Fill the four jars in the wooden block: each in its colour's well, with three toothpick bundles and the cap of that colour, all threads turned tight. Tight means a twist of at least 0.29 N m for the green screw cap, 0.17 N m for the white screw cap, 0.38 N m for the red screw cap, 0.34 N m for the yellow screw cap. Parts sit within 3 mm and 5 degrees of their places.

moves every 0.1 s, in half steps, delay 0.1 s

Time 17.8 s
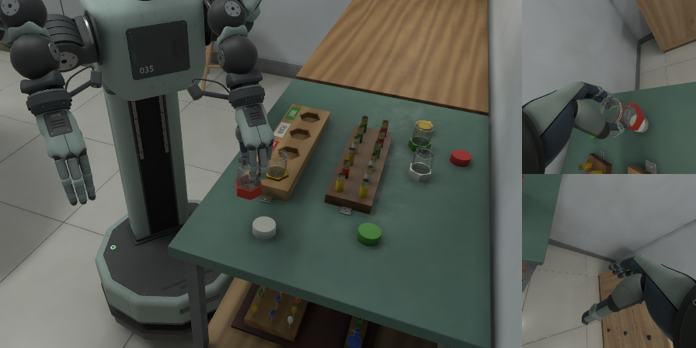C537 R428619403500600501548501412081t513490603i518589604m503590605r489590602e356559451 L497626421501600500463500593036t513486604i520437606m506438605r491464547e509551505

hold
hold
hold
L501498504
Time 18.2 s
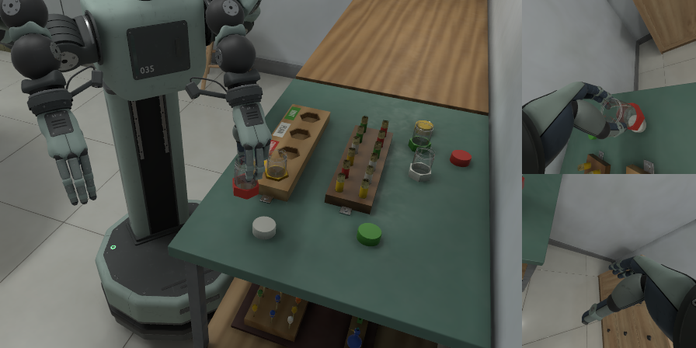C537 R429619403500600501548501412081t513490603i518589604m503590605r489590602e356559451 L497626421500600501463499593036t513486604i520437606m506438605r491464547e508551504

R500494503 L501496504
R500482503e503486498 L502484503e499486498
R502466503e503468498 L501466502e499470498
R502454503e503456498 L500452503e499458498
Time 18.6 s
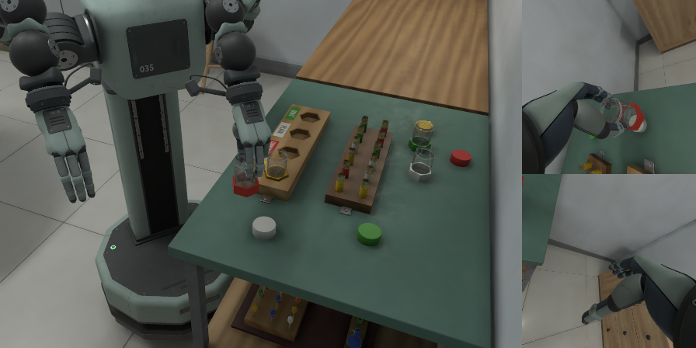C537 R429616403500600501548501412081t513490603i518589604m503590605r489590602e356556452 L497623421500600501463499593036t513486604i520437606m506438605r491464547e508547505

R501454504e503456498 L501452504e500458497
R500460503e502458496 L501460504e502460496
R500474503e502472496 L501476502e501476494
L501492502
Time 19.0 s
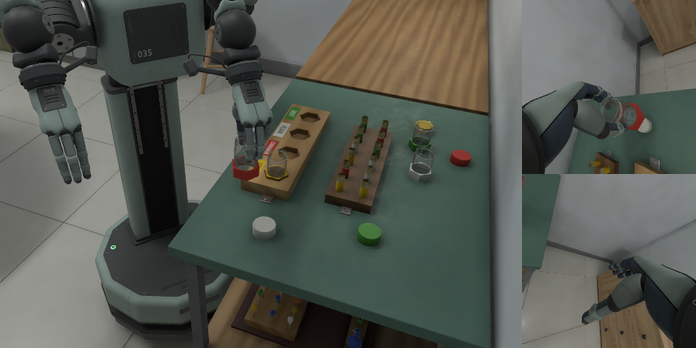C537 R428608404500600500548500412081t513490603i518589604m503590605r489590602e356548451 L497615421500600501463499593036t513486604i520437606m506438605r491464547e509539505

hold
hold
hold
B499501500
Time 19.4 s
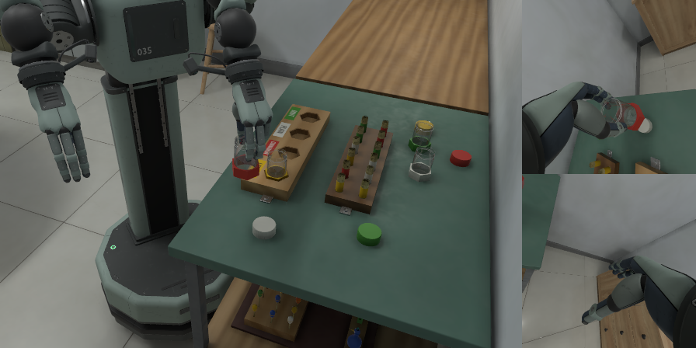C537 R428608403500600501548501412081t513490603i518589604m503590605r489590602e356548451 L497615421500600501463499593036t513486604i520437606m506438605r491464547e509539505

B496505500
R502498503 B489514500
B480525500
B471534500
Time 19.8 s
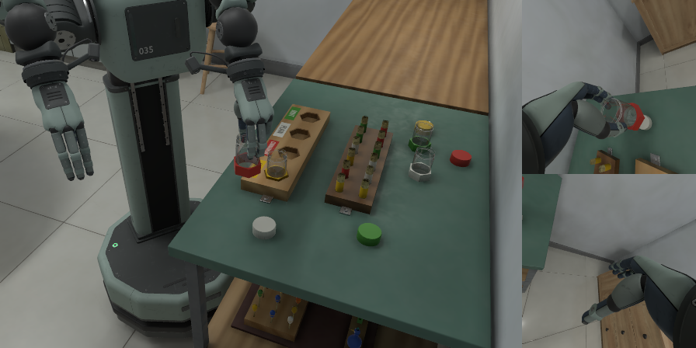C537 R431609408500600501548501412081t513490603i518589604m503590605r489590602e359547458 L499615426501600502463499593036t513486604i520437606m506438605r491464547e511539511

B465541500
B461546500
B459550499
B459550499
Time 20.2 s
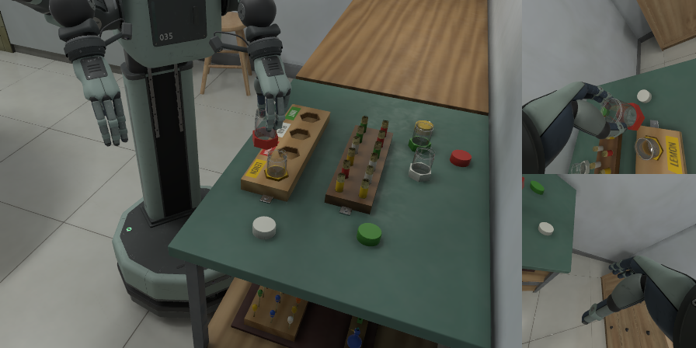C537 R440608433500600500548500412081t513490603i518589604m503590605r489590602e368547481 L509615451500600501463499593036t513486604i520437606m506438605r491464547e520539534

B461548500
B464544500
B469538500
B475530500
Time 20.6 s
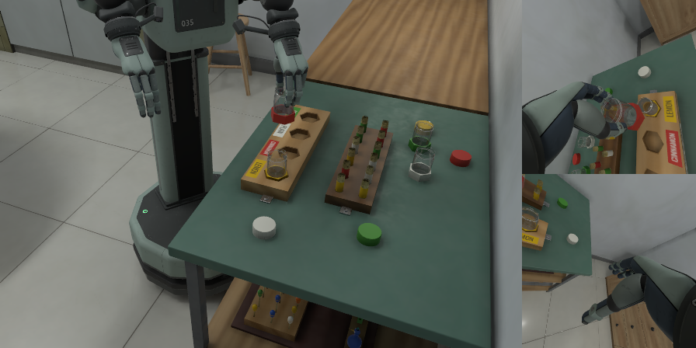C537 R450608456500600500548500412081t513490603i518589604m503590605r489590602e377548503 L519615473500600501463499593036t513486604i520437606m506438605r491464547e530539556

B483520500
B492510500
hold
hold
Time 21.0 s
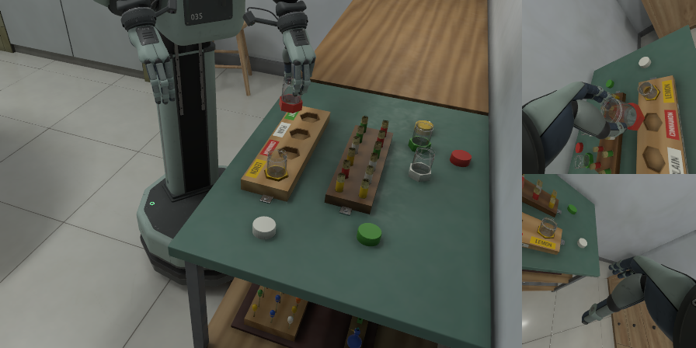C537 R453608462499600500548501412081t513490603i518589604m503590605r489590602e380548510 L521615480500600501463499593036t513486604i520437606m506438605r491464547e532539563

hold
hold
hold
hold
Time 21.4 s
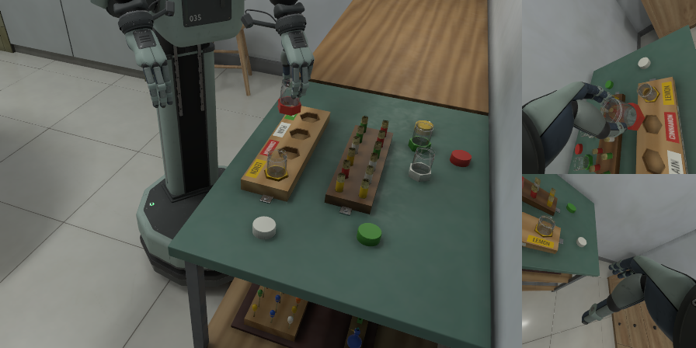C537 R452608462500600501548501412081t513490603i518589604m503590605r489590602e379548510 L521615479500600501463499593036t513486604i520437606m506438605r491464547e532539563

hold
hold
hold
hold
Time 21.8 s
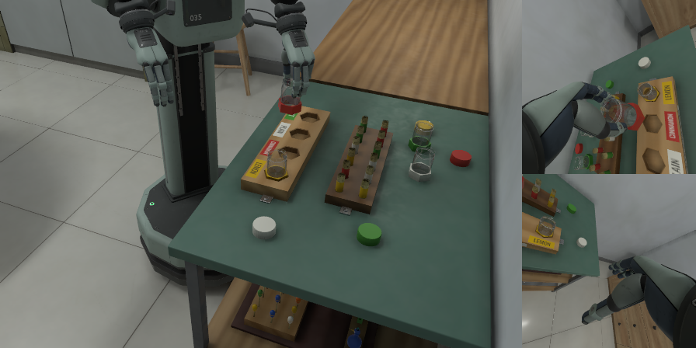C537 R452608461500600501548501412081t513490603i518589604m503590605r489590602e380548510 L521615479500600501463499593036t513486604i520437606m506438605r491464547e532539563

L501512504
L502530503
L502560503
L503584500
